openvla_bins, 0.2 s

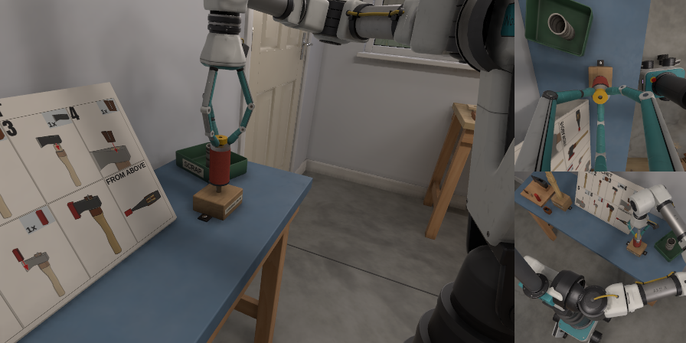R -77 -69 658, -8 90 42, 58 39 -71, 24, tips 0 -18 199, 16 9 199, -15 10 199. Camera 392, 8 -90 -43

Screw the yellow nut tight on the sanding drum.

128 128 128 123 185 155 13 128 128 128 128 128 128 128 128 128
